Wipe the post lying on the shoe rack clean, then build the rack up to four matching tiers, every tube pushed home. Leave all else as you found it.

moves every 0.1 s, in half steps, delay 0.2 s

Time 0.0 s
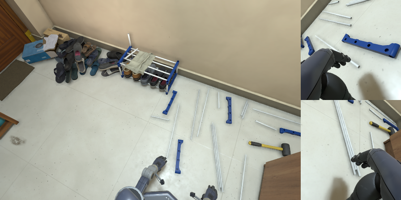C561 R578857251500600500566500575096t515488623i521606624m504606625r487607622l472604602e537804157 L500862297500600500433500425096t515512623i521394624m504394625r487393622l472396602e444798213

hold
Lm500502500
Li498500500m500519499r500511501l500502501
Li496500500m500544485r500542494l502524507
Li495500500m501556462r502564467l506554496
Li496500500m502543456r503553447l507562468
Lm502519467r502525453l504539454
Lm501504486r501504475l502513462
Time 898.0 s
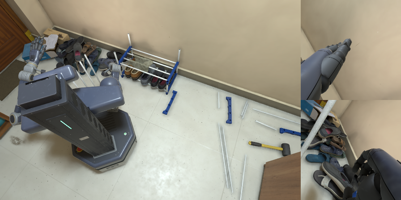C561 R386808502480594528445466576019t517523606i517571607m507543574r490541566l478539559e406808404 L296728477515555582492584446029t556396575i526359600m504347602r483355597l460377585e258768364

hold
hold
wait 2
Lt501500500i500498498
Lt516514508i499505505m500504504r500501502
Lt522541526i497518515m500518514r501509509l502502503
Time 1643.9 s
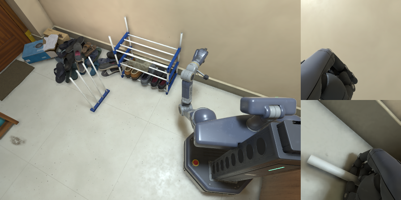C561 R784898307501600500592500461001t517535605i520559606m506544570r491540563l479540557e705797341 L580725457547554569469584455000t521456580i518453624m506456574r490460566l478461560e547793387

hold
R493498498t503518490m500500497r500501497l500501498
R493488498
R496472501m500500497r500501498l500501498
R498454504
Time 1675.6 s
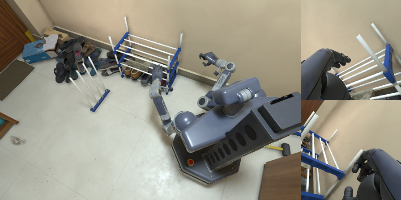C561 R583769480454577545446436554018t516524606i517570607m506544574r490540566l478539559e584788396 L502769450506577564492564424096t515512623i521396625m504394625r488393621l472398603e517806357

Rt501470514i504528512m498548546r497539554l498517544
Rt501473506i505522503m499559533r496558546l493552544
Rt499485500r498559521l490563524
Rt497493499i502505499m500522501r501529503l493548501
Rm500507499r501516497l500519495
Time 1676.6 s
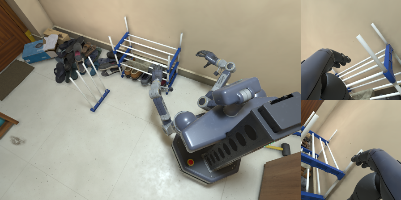C561 R583769480454577545446436554096t515488623i521606624m504606625r487607621l472603603e584788396 L502769450506577564492564424096t515512623i521396625m504394625r488393621l473399604e517806357

Rl500499500 B479484500
Rl500501499 B476482500
L503498500 B483487500
B493495497
B499499488
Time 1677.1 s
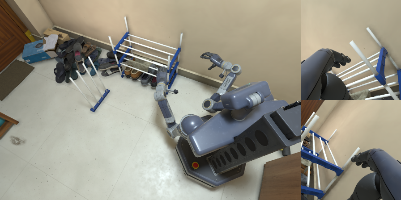C561 R592768474454576545446435554096t515488623i521606624m504606625r487607621l473601604e592788391 L511768444506576564491564424096t515512623i521396625m504394625r488393621l473399604e525806351

B499498474
B496495459
B494493447
B493492439
B493492433
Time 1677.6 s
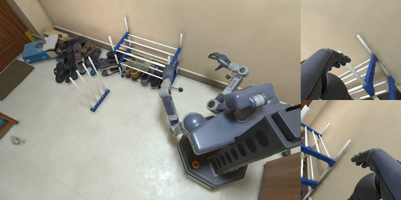C561 R608769473459577549451436559096t515488623i521606624m504606625r487607621l473601604e600788389 L525769451513577563484564425096t515512623i521396625m504394625r488393621l472398604e530806355

B493492429
B493492429
B493492433
B494493440
B495494450
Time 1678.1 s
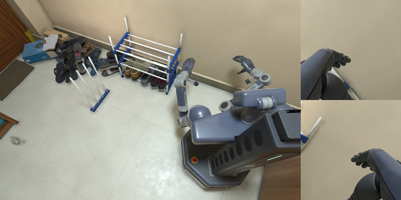C561 R651769463473577558468436569096t515488623i521606624m504606625r487607621l473601604e621788385 L565769464528577558465564432096t515512623i521396625m504394625r488393621l472398604e544806369

B496495462
B497497476
B499499490
hold
hold
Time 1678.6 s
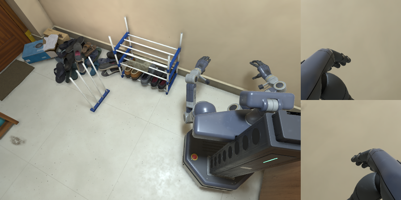C561 R674769452482576562479436573096t515488623i521606624m504606625r487607621l473601604e634788378 L589768466536577553456564438096t515512623i521396625m504394625r488393621l472398603e556806377

hold
hold
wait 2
R512508496499502498500t500509501i500496501m500495500r500495500l499495502
R527520489496504498500t500516501i500488501m500487500r500487500l500489505
R548536484492508496500t500515501i500488501r500487500l500488505
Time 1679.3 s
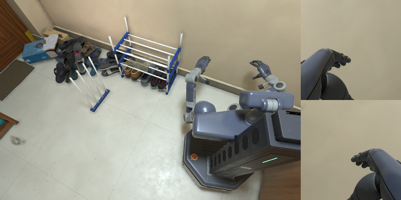C561 R674769453482577562479436574096t515488623i521606624m504606625r487607621l473601604e634788378 L589769466537577553456564438096t515512623i521396625m504394625r488393621l472397603e556806377

R564548479490510493500t500513500i500488500m500488500r500487500l500487502
R573556477490512493500t500513500i500489500m500488500r500487500l500495501e529516498
R576560475488512494500t500507500i500489500m500488500r500487500e529514498
R578562474487512492500t500506500i500490500m500494500r500495500l500499499e533514497
R578562474488512491500i500495500m500495500r500496500e534516495
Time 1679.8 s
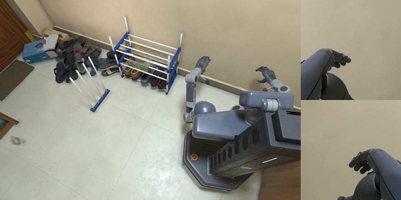C561 R690781448491582556482443580062t515510624i521587626m504587625r488587621l473584610e640792378 L589769466537577553456564437096t515512623i521396625m504394625r488393621l472397603e556806377

R579560475488514491500t500503500i500499500m500499500r500498500e534514495
R579560475487514492500t501513499i500495500m500496500e533512497
R576560475487512492500t500503500i500498500m500499500e533510497
R576560475487512490500t500510499i500493500m500496500e533508497
R579558475487512490500t499494500i500502500m499500500e532506499
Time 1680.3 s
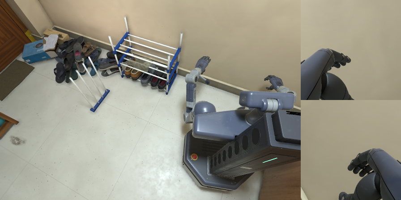C561 R712799440503589546489455588045t516519624i521578626m504580625r488580621l473582609e649796377 L589769466537577553456564438096t515512623i521396625m504394625r488393621l472397603e556806377

R578560474488514491500e533506497
R575562470488514491500m500501500e530506497
R573562467487512492500
R564560459487512492500
R557560449488514491500
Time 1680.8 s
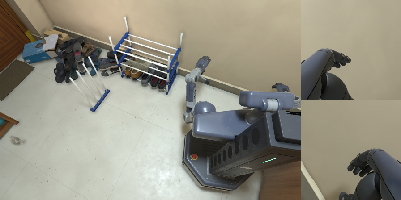C561 R734816432515593534496467594049t515515624i521579626m504579625r488580621l473582609e659797376 L589769466537577553456564438096t515512623i521396625m504394625r488393621l472397603e556806377

R553560440488514491500
R550562437488514491500
R549562435487512490500e511510482
R549562435486512491500
R550562437487514492500
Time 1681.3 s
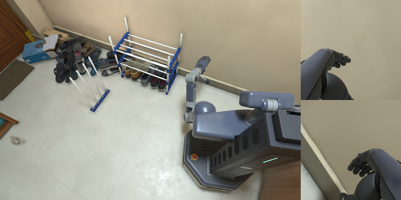C561 R750834417526595520506478597049t515515624i521579626m504579625r488580621l473582609e664801371 L589768466537577553456564438096t515512623i521396625m504394625r488393621l472397603e556806377

R549562435488514491500
R549560435488512491500
R549562435487512492500
R549562435486512491500e526500495
R548560438487512490500e529498498
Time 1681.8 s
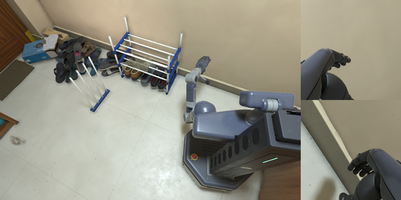C561 R764852398534594505517489598049t515515624i521579626m504579625r488580621l473582609e670803367 L589769466537577553456564438096t515512623i521396625m504394625r488393621l472397603e556806377

R548558441488512491500
R543554445490512493500
R531540459492510493500
R521524471494506495500
R510510487
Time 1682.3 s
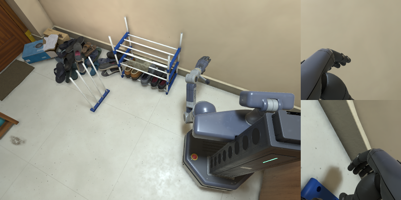C561 R777868381540591490527499596049t515515624i521579626m504579625r488580621l473582609e679802366 L589769466537577553456564438096t515512623i521396625m504394625r488393621l472397603e556806377

hold
hold
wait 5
R502498499
hold
hold
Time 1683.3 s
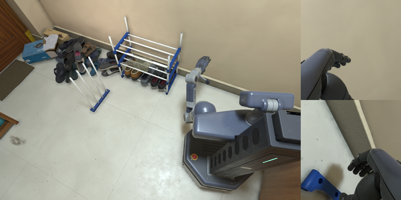C561 R779870379541590487529500596049t515515624i521579626m504579625r488580621l473582609e681802365 L589769466536577553456564438096t515512623i521396625m504394625r488393621l472397603e556806377

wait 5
R503508498
R508522494
R514538489
R519550486502502499500
R520552487
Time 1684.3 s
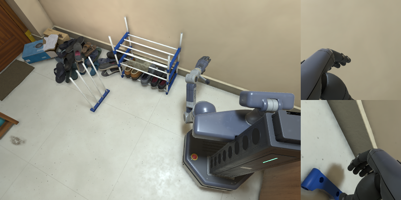C561 R780873378541590487529500596049t515515624i521579626m504579625r488580621l473582609e683802364 L589769466537577553456564438096t515512623i521396625m504394625r488393621l472397603e556806377

R516548491
R508544494
R503536498
R500526500
R500516500
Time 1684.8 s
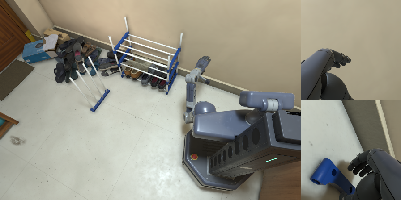C561 R785887375541590488529500596049t515515624i521579626m504579625r488580621l473582609e694800360 L589768466537577553456564438096t515512623i521396625m504394625r488393621l472397603e556806377

R500506500
hold
hold
Rt500505500i500496500m500496500r500496500l500495500
Ri500495500m500495500r500495500l500494500
Ri500495500m500495500r500495500l500494500
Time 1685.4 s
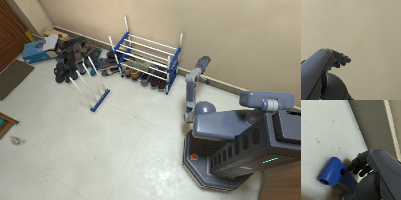C561 R785891375542590488529500596049t515515624i521579626m504579625r488580621l473582609e697799358 L589769466536577553456564438096t515512623i521396625m504394625r488393621l472397603e556806377

Rt500504500i500494500m500495500r500495500l500494500
Ri500494500m500495500r500495500l500494500
Rt500503500i500494500m500495500r500495500l500495500
Rt500503500i500494500m500495500r500495500l500495500
Rt500503500i500494500m500495500r500495500l500495500
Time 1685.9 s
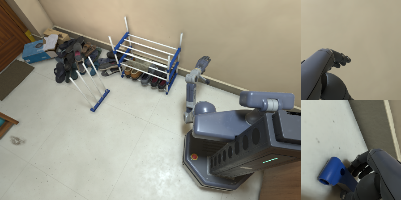C561 R785891375542590488529500596036t515521624i521571626m504572625r488573621l473573609e697799358 L589769466536577553456564438096t515512623i521396625m504394625r488393621l472397603e556806377

Rt500503500i500494500m500495500r500495500l500495500
Rt500504500i500494500m500495500r500495500l500495500
Rt500504500i500499499m500495500r500495500l500496500
Rt500499500m500498500r500495500l500496500
Rt501507498i500494498m500499499r500494500l500495500
